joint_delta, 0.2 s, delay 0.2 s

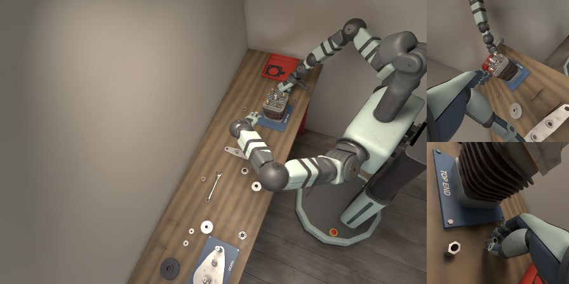R joints 104 28 29 90 -1 -2 -72, 541 -143 20, -1 1 -100, 66 75 0, 7, tips 12 28 104, 18 48 106, 3 47 105, -11 42 102. L joints 147 50 26 108 23 -39 -97, 460 221 249, 1 -1 -100, -25 97 -1, 81, tips 12 29 92, 18 -108 92, 3 -108 93, -11 -109 90. Torso joints 775. Base. Camera 33 679 1393, 41 -24 -88, -75 -64 -18

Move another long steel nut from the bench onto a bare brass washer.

R548508497534520494516493t501509498i500494498m500498499r500500500 L501500500501500500500500t500499501i500500500m500500500r500500500 B500500500
